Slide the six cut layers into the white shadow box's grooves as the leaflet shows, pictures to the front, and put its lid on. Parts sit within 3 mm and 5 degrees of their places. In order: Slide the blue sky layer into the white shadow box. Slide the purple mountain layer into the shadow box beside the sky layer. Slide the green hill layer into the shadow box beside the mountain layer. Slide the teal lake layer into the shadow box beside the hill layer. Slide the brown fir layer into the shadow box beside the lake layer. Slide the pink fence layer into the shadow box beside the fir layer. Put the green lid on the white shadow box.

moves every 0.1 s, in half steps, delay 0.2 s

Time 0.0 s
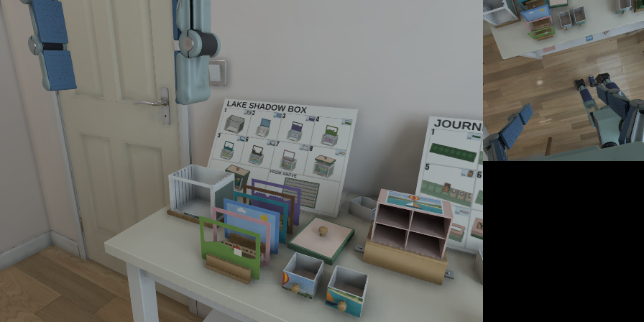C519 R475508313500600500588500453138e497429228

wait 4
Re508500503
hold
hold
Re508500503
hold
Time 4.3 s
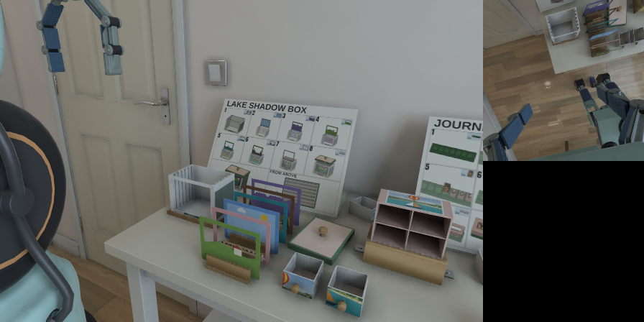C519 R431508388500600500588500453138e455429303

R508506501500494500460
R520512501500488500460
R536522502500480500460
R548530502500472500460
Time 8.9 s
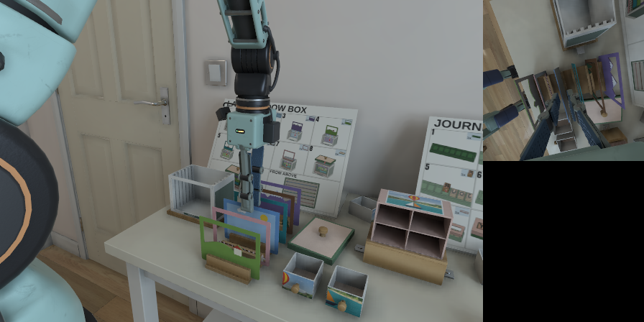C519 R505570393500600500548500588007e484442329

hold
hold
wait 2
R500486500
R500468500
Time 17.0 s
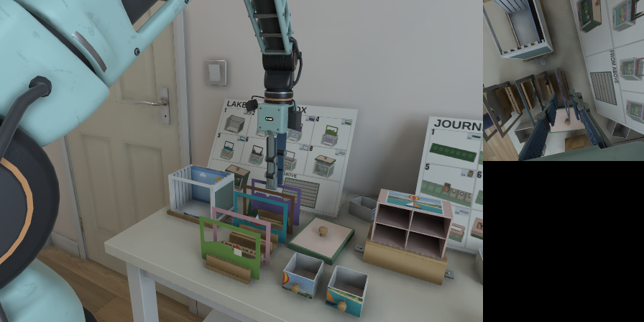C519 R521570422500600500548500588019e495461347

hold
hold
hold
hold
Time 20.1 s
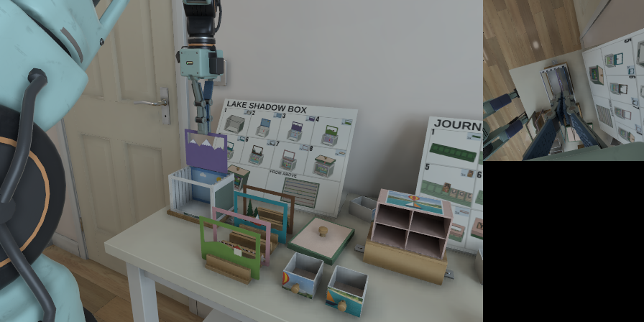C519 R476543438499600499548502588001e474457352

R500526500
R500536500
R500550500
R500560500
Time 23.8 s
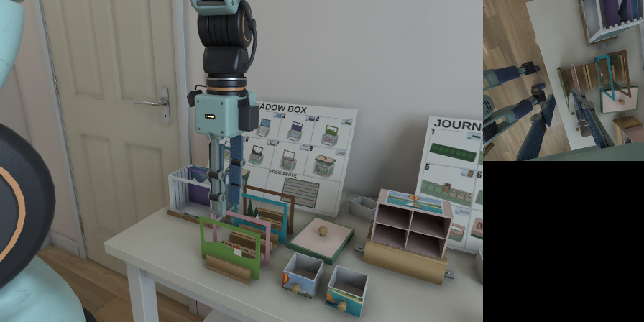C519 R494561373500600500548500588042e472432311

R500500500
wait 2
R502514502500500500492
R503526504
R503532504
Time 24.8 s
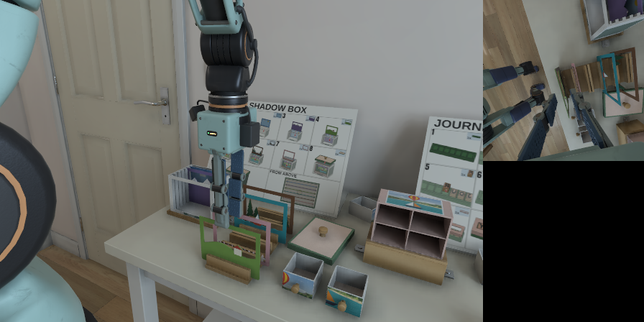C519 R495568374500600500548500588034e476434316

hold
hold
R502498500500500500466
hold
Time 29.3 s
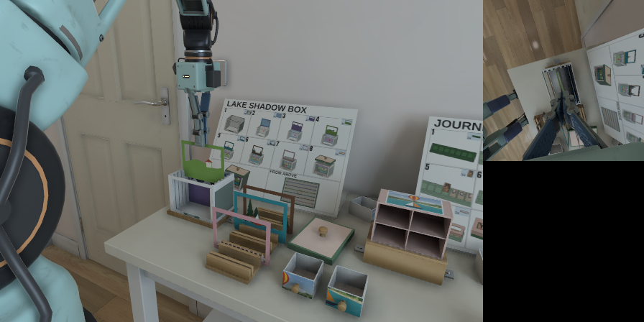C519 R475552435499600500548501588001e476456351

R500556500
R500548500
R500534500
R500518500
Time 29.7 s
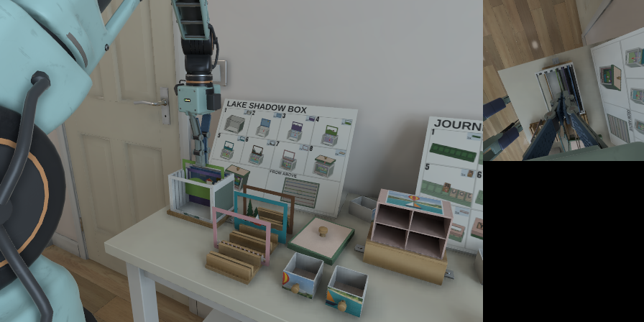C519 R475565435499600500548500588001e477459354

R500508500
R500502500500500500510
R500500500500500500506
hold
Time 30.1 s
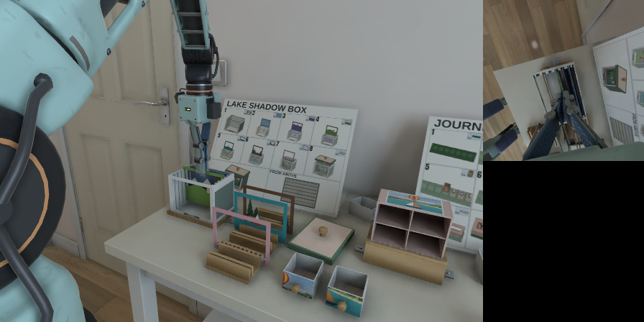C519 R475567435499600500548500588007e477460355

hold
hold
hold
R500486498
R505472495500500500530
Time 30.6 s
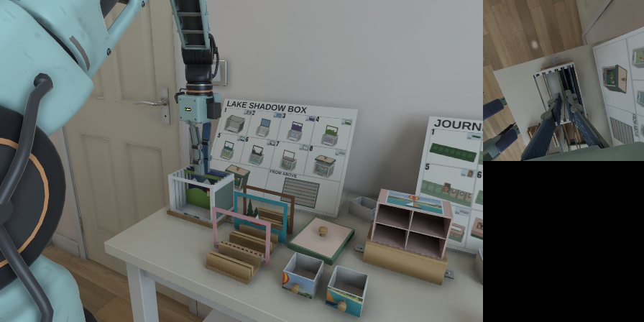C519 R475567435499600500548500588012e477460355

R520458482
R539454465
R555462448
R566476438
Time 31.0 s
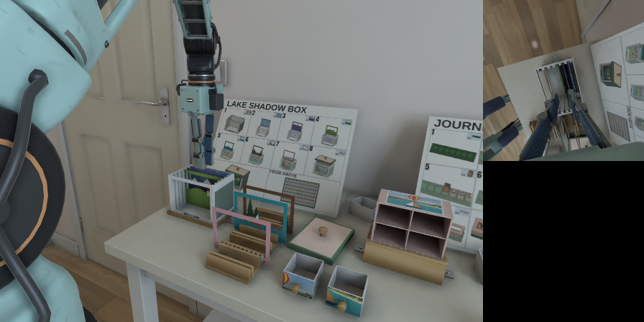C519 R479559431500600500548500588038e478455349

R571488432
R573496431
R573500433
R571504434
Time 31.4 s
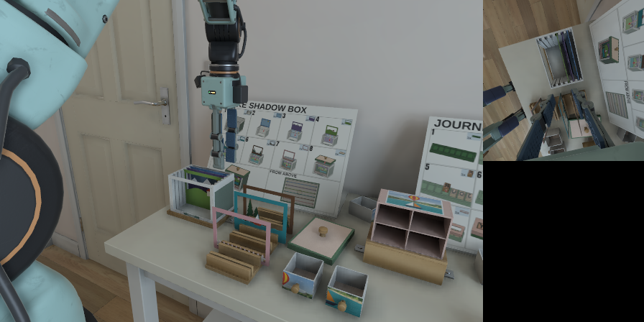C519 R495556417500600501548500588042e483447338

R562510439
R553516450
R532518470
R514520488
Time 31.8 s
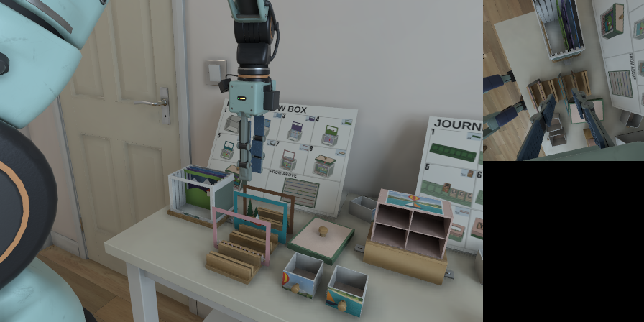C519 R509558404499600501548500588042e487444330

R502514496
hold
hold
hold
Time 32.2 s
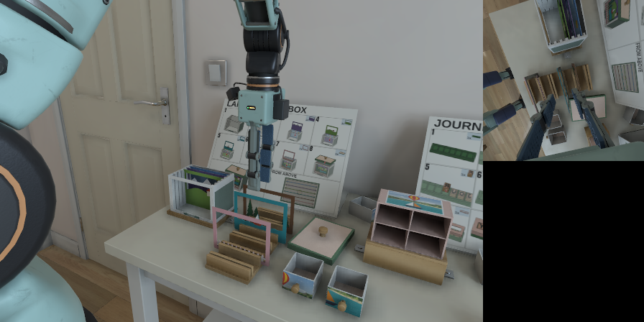C519 R510561402500600500548500588042e488444330

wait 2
R502512502500500500492
R501524504
R501532504
R500534502
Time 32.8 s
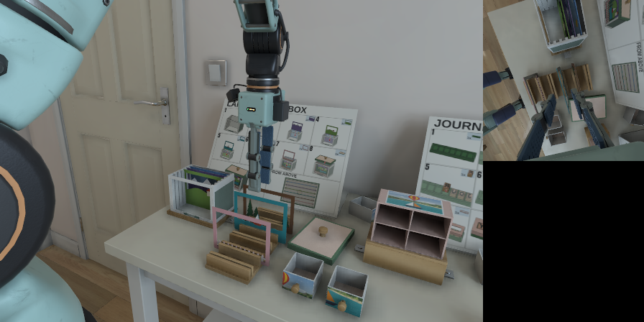C519 R511563403500600500548500588034e489446331

R500528502
R500520500
R500512500
R500504500
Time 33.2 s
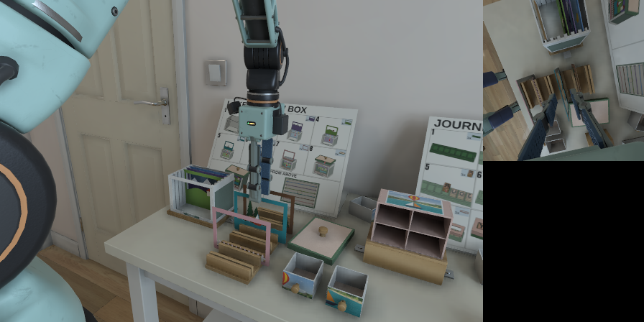C519 R511569403499600500548500588034e491448334

hold
R500498500500500498466
hold
R500500500
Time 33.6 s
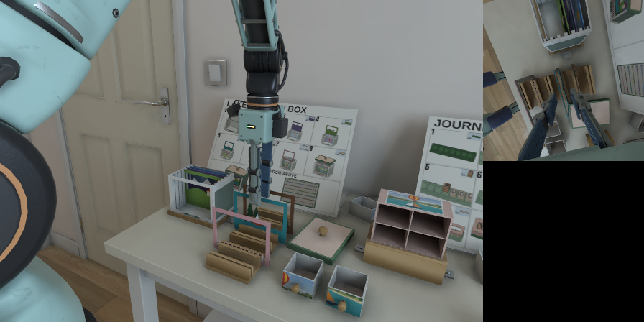C519 R511570403500600500548500588034e490448334

hold
hold
hold
hold
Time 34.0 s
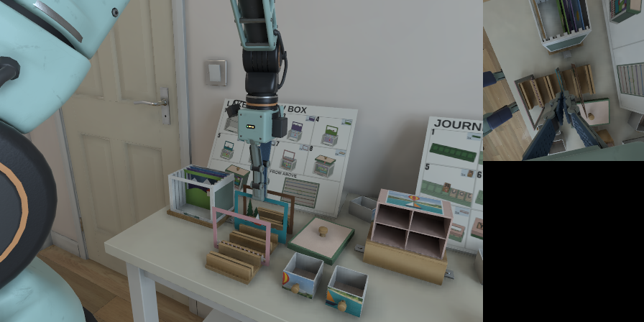C519 R511570403500600500548500588001e490448334

hold
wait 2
R500484500
R500466500
R500438500
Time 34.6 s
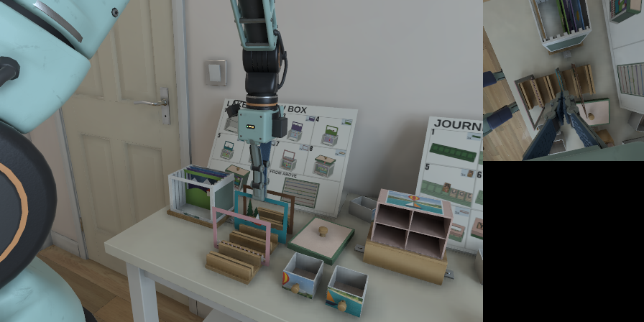C519 R511569403500600500548500588001e490447334

R496416501
R487402510
R475402519
R457416535498500502500
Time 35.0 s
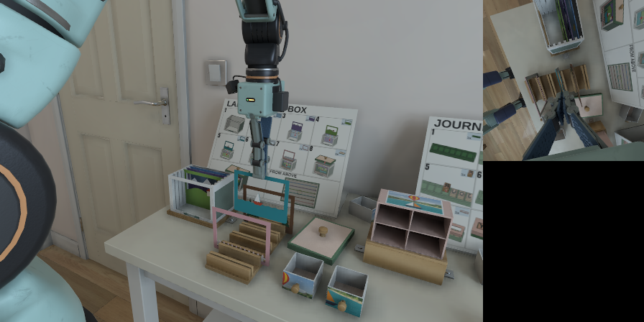C519 R509551404501600501548499588001e486442328

R437434549
R424462561
R417482566
R417496568
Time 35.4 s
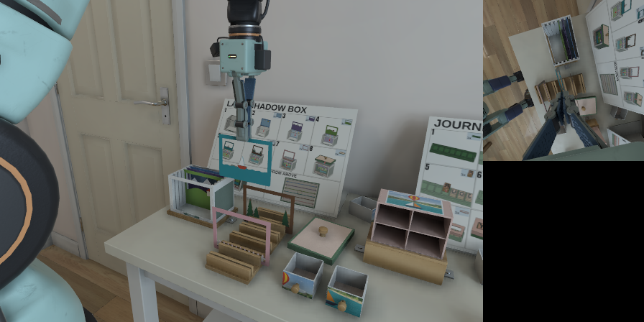C519 R497537413500600500548500588001e481442331

R417502566
R422508561
R433514552
R460520533
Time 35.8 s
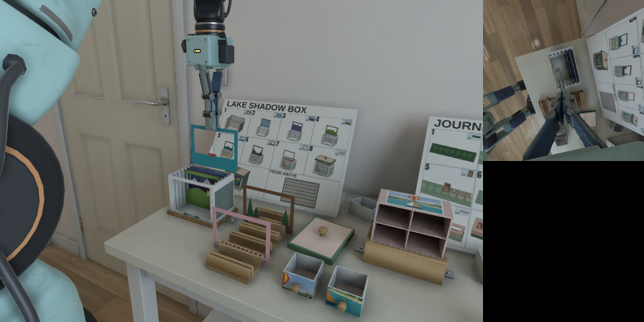C519 R479536427500600499548501588001e476448342

R484524514502500502500
R498516502
hold
hold
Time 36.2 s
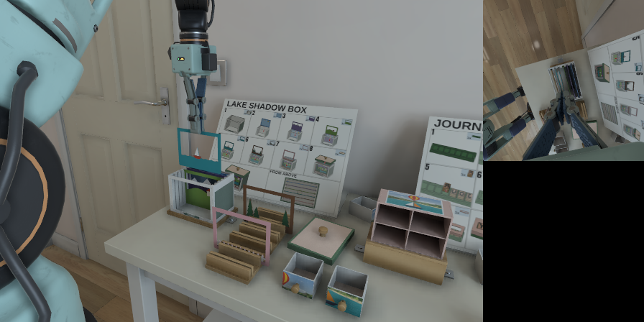C519 R473541432499600499548501588001e475451346

hold
hold
R500508502
R500518502498500498500
R500524502
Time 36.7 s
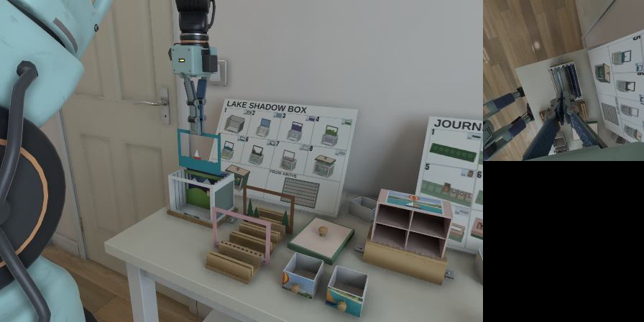C519 R473541432499600500548501588001e475451346

R500524502
R500532500
R500542500
R500556500
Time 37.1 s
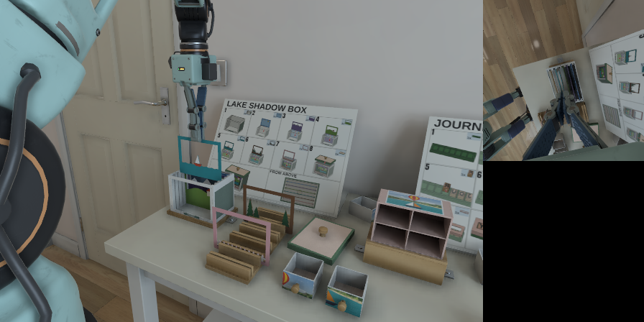C519 R473547432500600499548501588001e475453348

R500566500
R500568500
R500558500
R500540500
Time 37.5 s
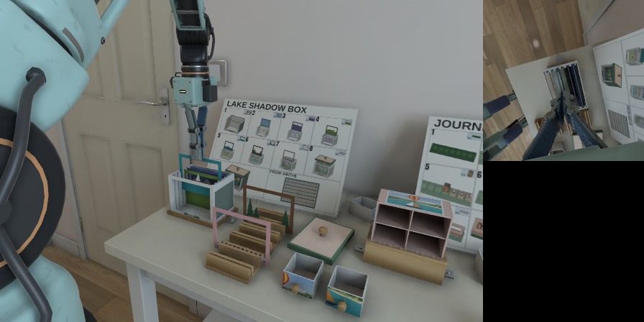C519 R473561432500600498548501588001e476457352

R500524500
hold
R500504500500500500510
R500500500500500500506
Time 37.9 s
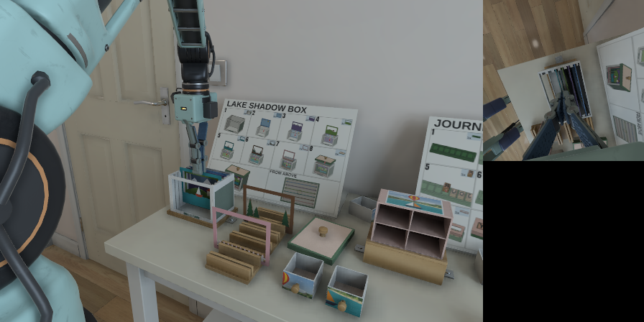C519 R473567432500600499548501588001e476459353

hold
hold
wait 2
R500488500
R504472499500500500530
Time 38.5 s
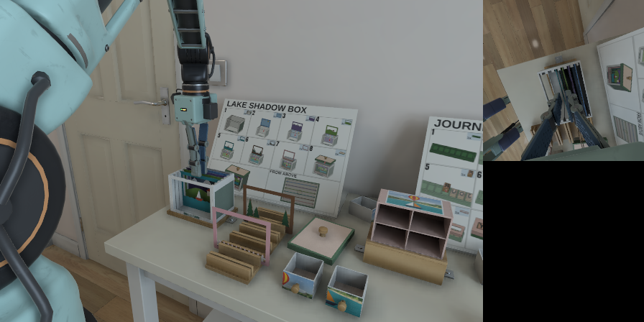C519 R473567432500600499548501588012e476459353

R522458489
R543454477
R566462468
R581476462
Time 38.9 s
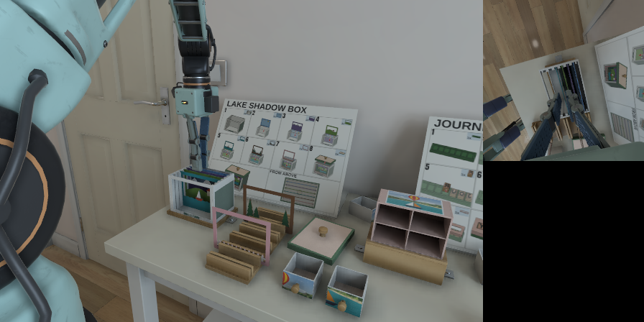C519 R476560430500600499548501588023e478455349

R586490456
R588496457500500500500
R588500457
R586504458
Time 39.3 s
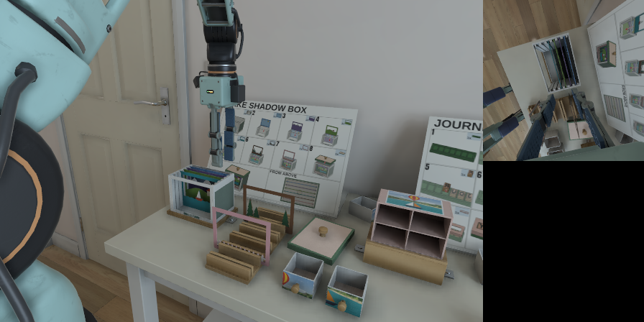C519 R494556422500600499548501588042e485450341

R575510463500500500500
R562514470
R539520481
R517520492
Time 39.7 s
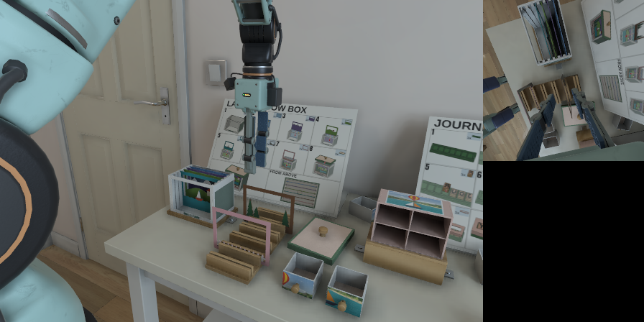C519 R512557414500600500548500588042e491450336

R504512499
hold
R500500500
hold
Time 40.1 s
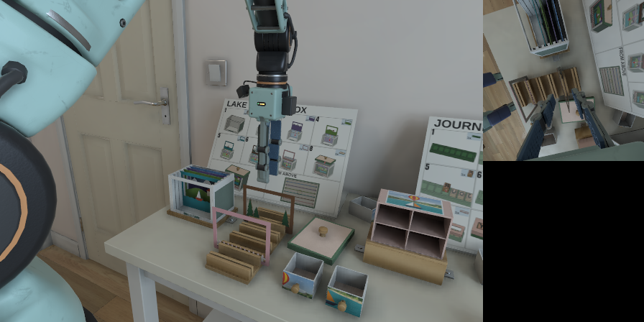C519 R516560412500600500548500588042e492451337

hold
R500512502500500500492
R500526502
R500534502
R500532502
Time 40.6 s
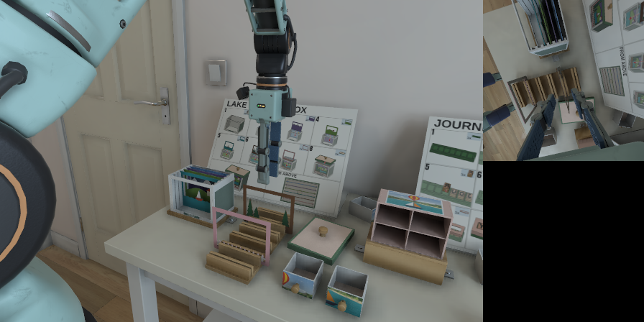C519 R516563412500600500548500588034e493452338

R500528502
R500522500
R500512500
hold
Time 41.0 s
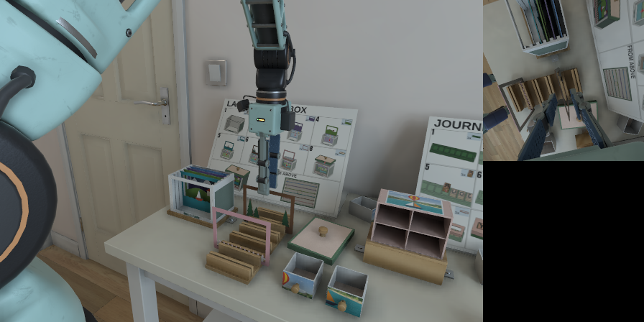C519 R516569412500600500548500588034e494454340

hold
R500500500500500500466
hold
hold
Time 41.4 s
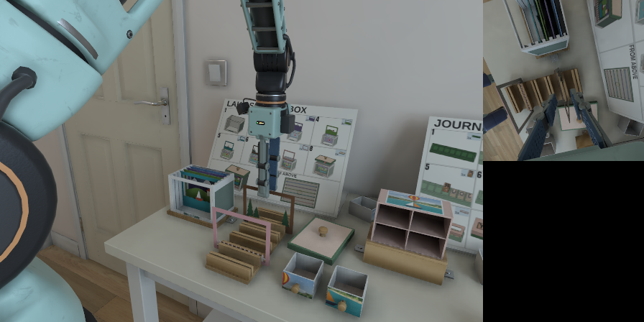C519 R516570412500600500548500588034e494454340

hold
hold
hold
hold
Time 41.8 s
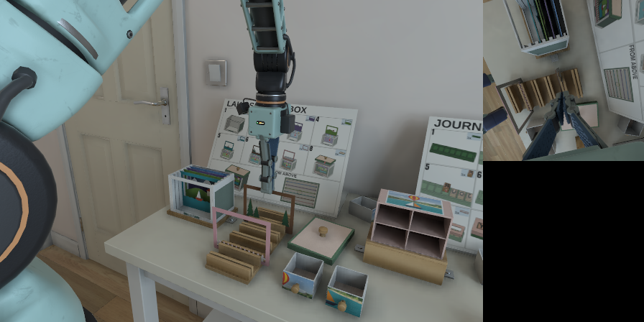C519 R516570412500600500548500588001e494454340

hold
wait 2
R500484500
R500464500
R500436500
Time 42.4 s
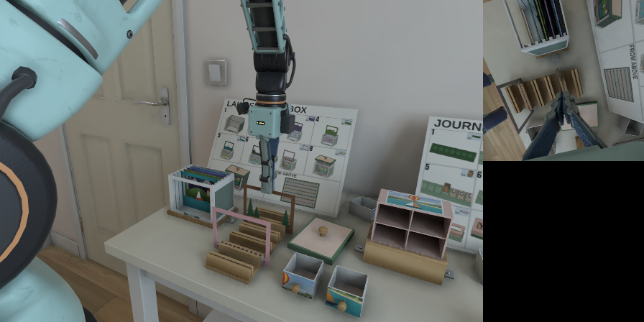C519 R516569412500600500548500588001e494454340

R498416500
R485402504
R470402510
R449416522
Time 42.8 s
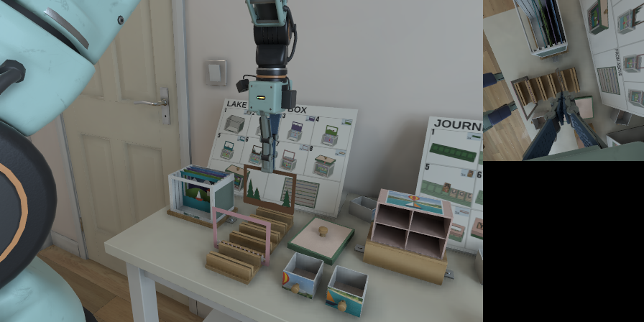C519 R515552413500600500548500588001e490448334

R428436529
R411460535
R404482538
R402496540
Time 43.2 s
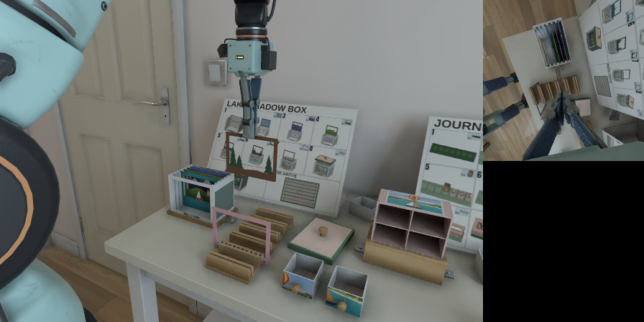C519 R500537418500600500548500588001e483445335

R400500540
R407504535
R420510530
R451518520
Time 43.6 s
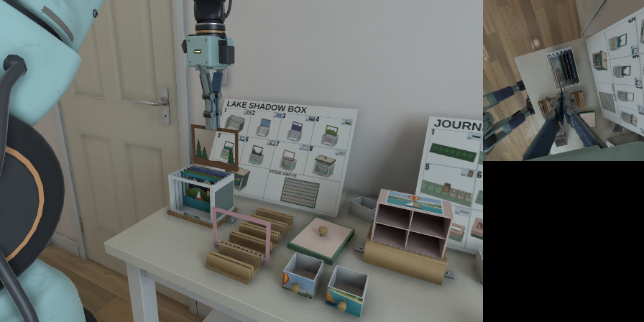C519 R478536426500600499548501588001e476447341

R481522508
R498516500
hold
hold
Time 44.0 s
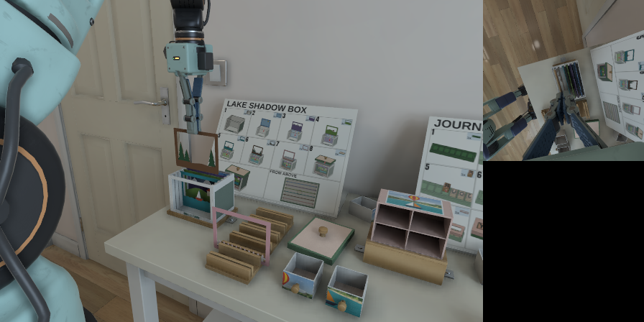C519 R472540429500600499548501588001e474449344

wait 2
R498508502
R498518504498500502500
R498522502
R500520500
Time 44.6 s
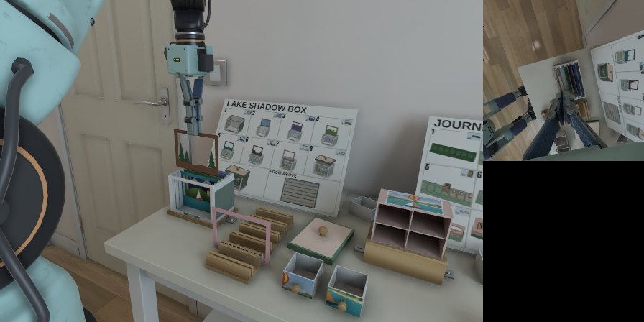C519 R471541429499600499548501588001e474450345

R500520500
R500524500
R498540500
R500550500
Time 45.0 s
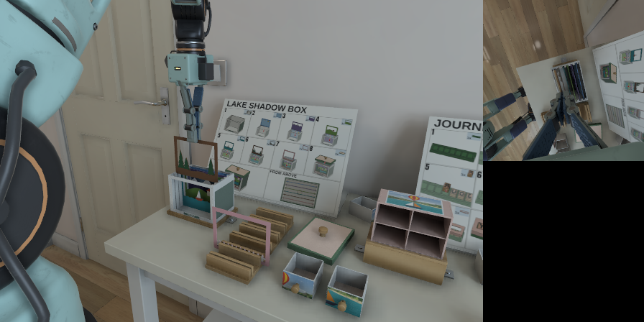C519 R471546429499600499548502588001e475451346

R500558502
R500562500
R500556500
R500544500
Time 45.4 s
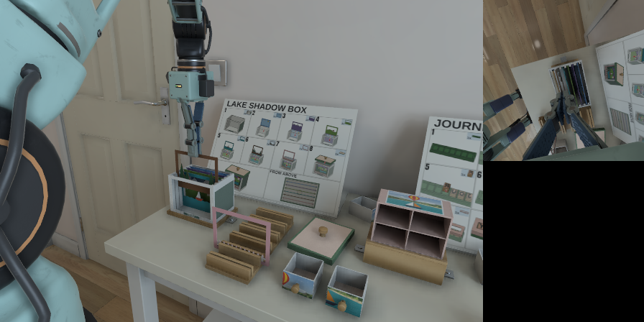C519 R471558429499600498548502588001e476454350

R500532500
R500520500
hold
R498502500500500500510
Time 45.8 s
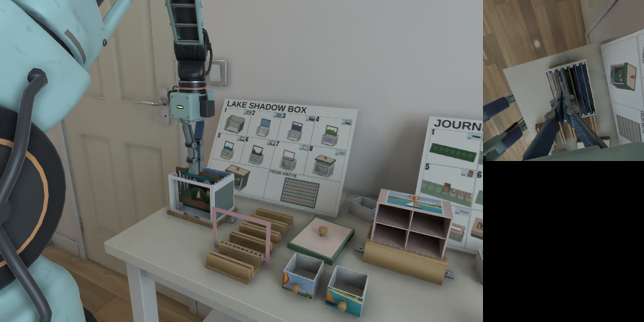C519 R471566429499600498548502588001e476457352

R500500500500500500506
R500500500
hold
hold
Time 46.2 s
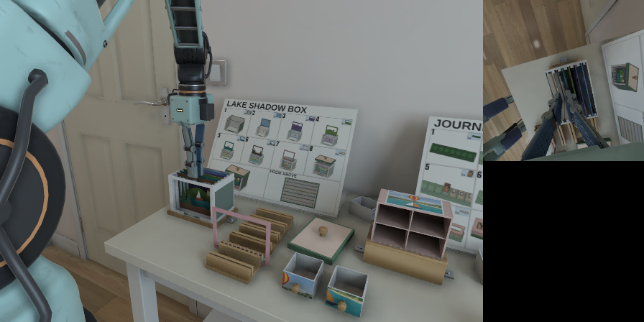C519 R471567429499600499548502588012e476457352

hold
R500486498500500500530
R505468493
R518454470
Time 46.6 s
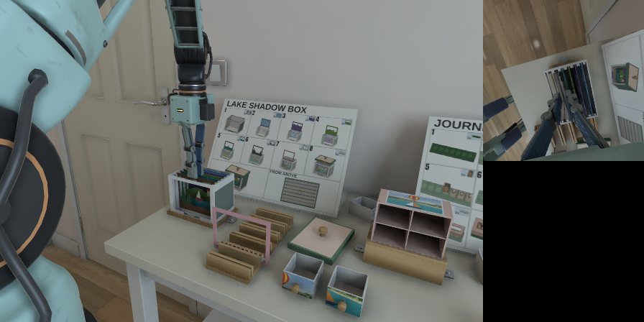C519 R471567429499600499548502588012e476456351

R533450446
R546460425
R551478414
R554490408
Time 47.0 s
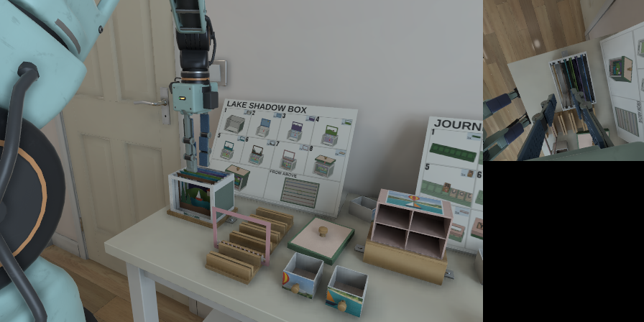C519 R476557421499600499548501588042e478447340

R556496406500500500500
R556500408
R556504408
R549510417498500498500
